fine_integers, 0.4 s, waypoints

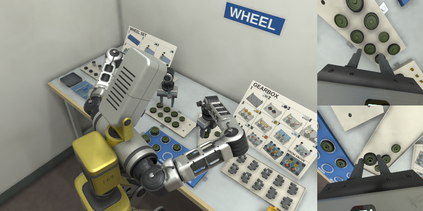R 472 -61 80, 1 1 -100, 100 5 1, 39. L 460 237 63, 0 0 -100, -71 71 0, 49. Base. Camera -215 -588 1045, 44 59 -68, 80 -60 0
47170,-6088,7975,21696,22705,128,3872,46029,23725,6297,12016,-29010,27,4942,0,0,0

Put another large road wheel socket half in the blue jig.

31128,-3290,9245,21703,22734,33,0,46029,23710,6275,12017,-29013,27,4942,-3,5,0
